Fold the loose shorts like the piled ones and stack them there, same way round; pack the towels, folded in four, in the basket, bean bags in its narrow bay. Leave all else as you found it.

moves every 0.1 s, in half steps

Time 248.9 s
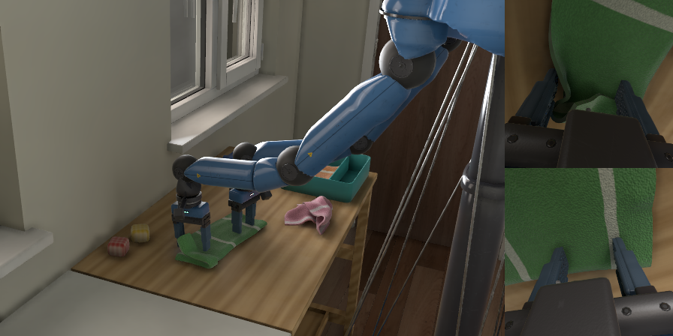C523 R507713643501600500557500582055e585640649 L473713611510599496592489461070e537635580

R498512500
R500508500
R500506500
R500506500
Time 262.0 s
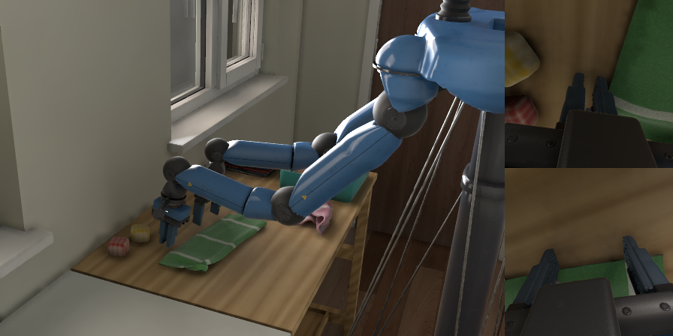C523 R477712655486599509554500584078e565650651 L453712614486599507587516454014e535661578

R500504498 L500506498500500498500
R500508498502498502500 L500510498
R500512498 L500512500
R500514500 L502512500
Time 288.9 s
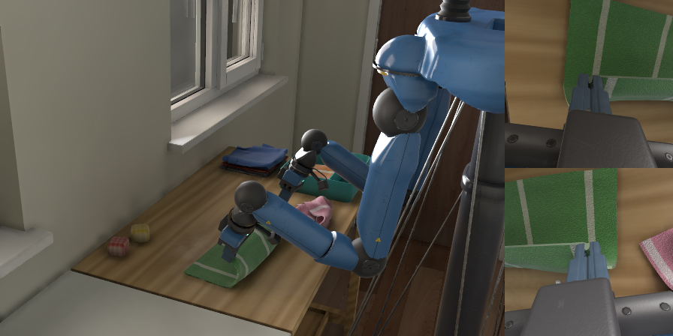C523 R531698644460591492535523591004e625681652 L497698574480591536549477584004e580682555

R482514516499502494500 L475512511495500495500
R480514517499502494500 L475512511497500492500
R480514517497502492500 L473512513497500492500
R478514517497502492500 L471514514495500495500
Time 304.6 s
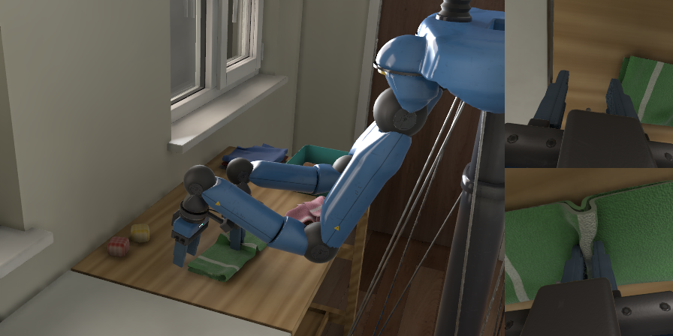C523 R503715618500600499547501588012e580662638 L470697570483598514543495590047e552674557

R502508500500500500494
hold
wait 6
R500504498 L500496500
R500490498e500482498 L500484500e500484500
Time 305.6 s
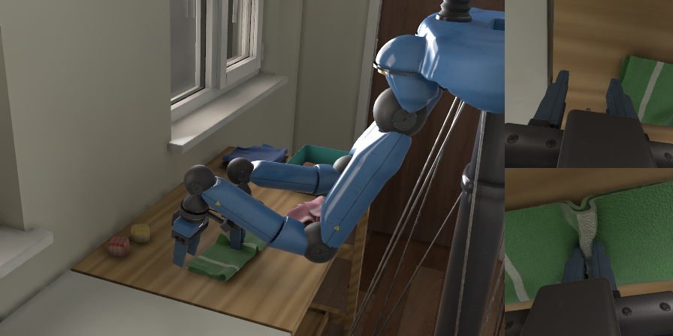C523 R503715618500600499547501588011e580662638 L470697570483598514543495590047e552674557

R502472500e500466500 L498468500e500466500
R502458500e500458500 L500454500e498456500
R502448500e498456500 L502446500e496456501
R500450500e498456498 L502450500e498456500
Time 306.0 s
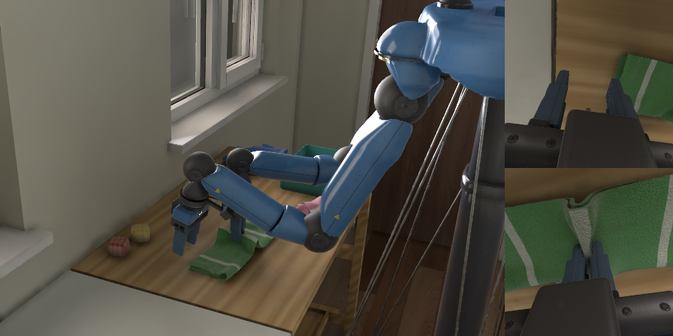C523 R503708618500600499547501588010e580654638 L470689570483598514543494590047e551666557

R500458500e498456500 L500458500e500458500
R500466500e500458500 L500468500e504460499
R500476500e500464500 L500478500e506468499
hold
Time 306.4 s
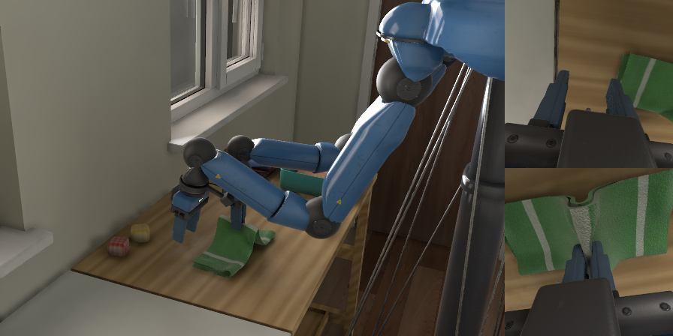C523 R503699618500600499547501588010e580645638 L470680570483598514543494590047e552657557

hold
hold
hold
hold
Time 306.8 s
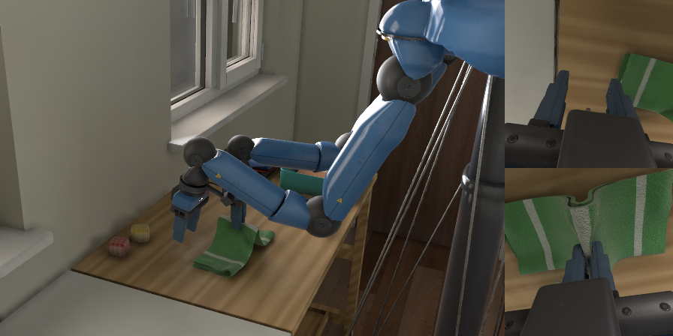C523 R503699618500600499547501588010e580645638 L470680570483598514543494590047e552657557

R500496500 L500496500
R500490500e500490500 L500490500e500490500
R500478500e500476500 L500478500e502478500
R502466500e500464500 L502466500e502466500
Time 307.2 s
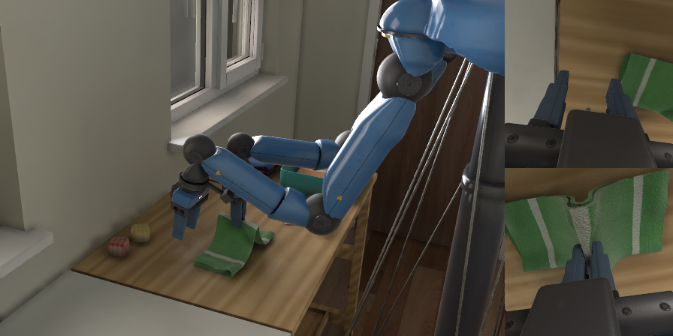C523 R503696618500600499547501588010e580643638 L470677570483598514543494590047e552655557

R502456500e500458500 L502456500e500460500
R502446500e498456500 L502448500e496456501
R500448500e498458498 L500450500e496456501
R500456500e498458500 L500456500e498458500
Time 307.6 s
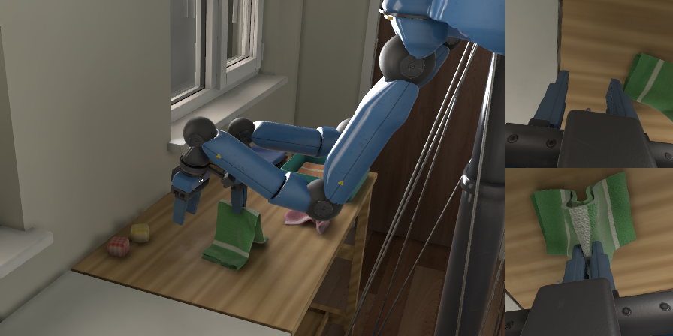C523 R503687618500600499547501588010e580633638 L470668570483598514543495590047e551645557

R500458500e498458500 L500456500e500458500
R500456500e500458500 L500456500e500458500
R500456500e500458500 L500458500e500458500
R502458500e500458500 L502458500e500458500
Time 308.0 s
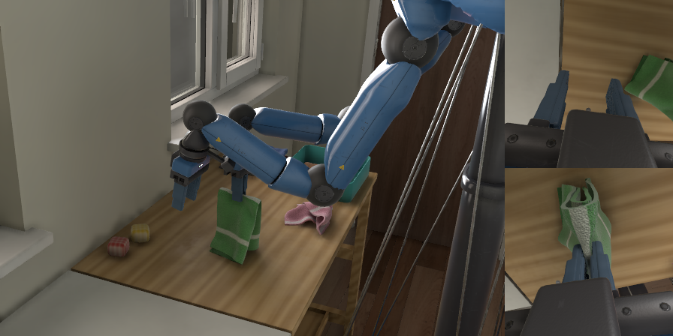C523 R503677618500600499547501588010e580624638 L470658570483598514543494590047e551636557

R502460500e500458500 L502460500e502460500
R500460500e498458500 L500460500e502460500
R500458500e498458500 L500460500e500460500
R500458500e500458500 L500458500e500460500
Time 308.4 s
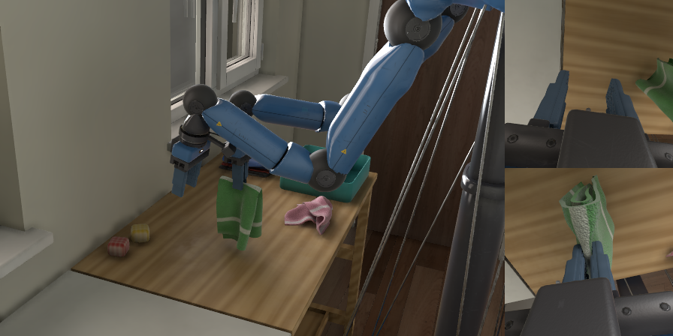C523 R503667618500600499547501588010e580615638 L470648570483598514543494590047e551627557

R500460500e500458500 L500458500e500460500
R500460500e500458500 L500460500e500460500
R500462500e500458500 L502464500e502460500
R502470500e500460500 L502472500e506462499
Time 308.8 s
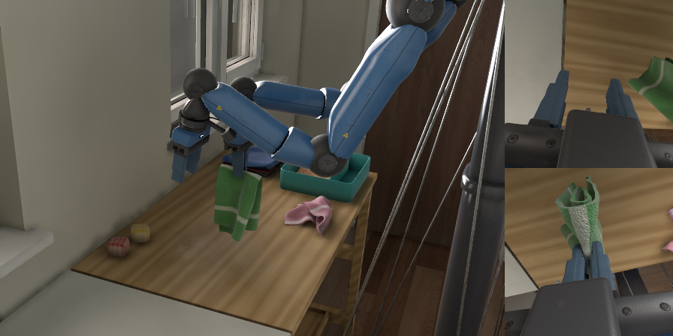C523 R503659618500600499547501588010e580606638 L470640570483598514543494590047e551618557

R502482502e500474500 L500482500e504476499
hold
hold
hold
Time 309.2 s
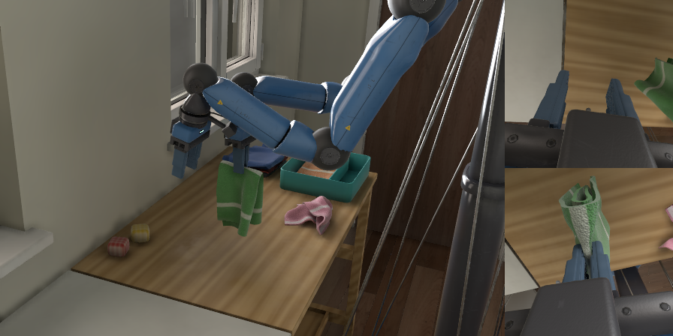C523 R503656618500600499547501588010e580603638 L470637570483598514543494590047e552615557

hold
hold
hold
hold
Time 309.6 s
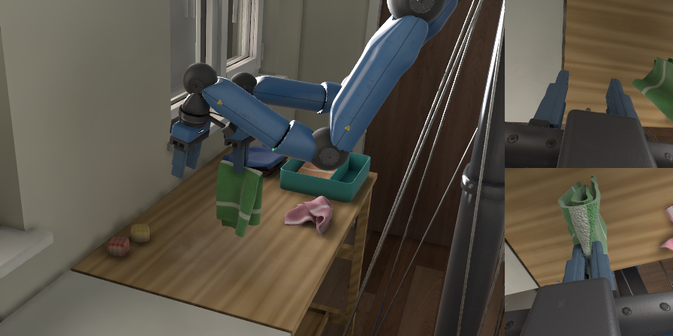C523 R503656618500600499547501588010e580603638 L470637570483598514543494590047e552615557

hold
hold
hold
hold
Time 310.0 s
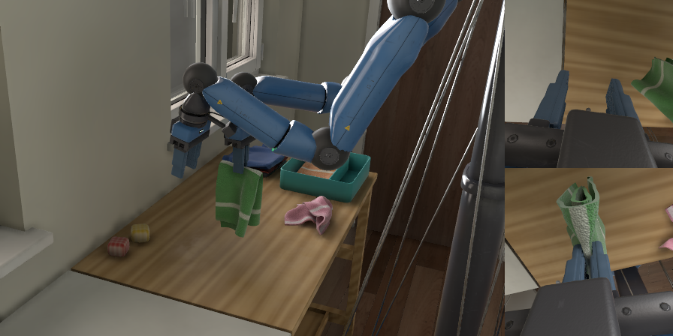C523 R503656618500600499547501588010e580603638 L470637570483598514543494590047e552615557

hold
hold
hold
hold
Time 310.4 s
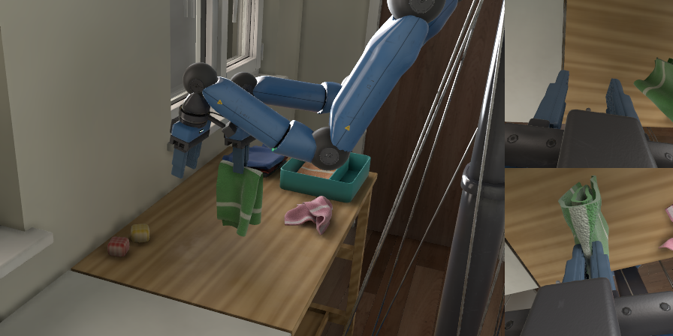C523 R503656618500600499547501588010e580603638 L470637570483598514543494590047e552615557

hold
hold
hold
hold
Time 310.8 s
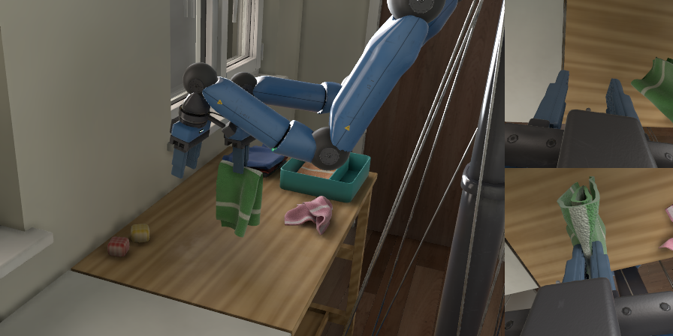C523 R503656618500600499547501588010e580603638 L470637570483598514543494590047e552615557

hold
hold
hold
hold
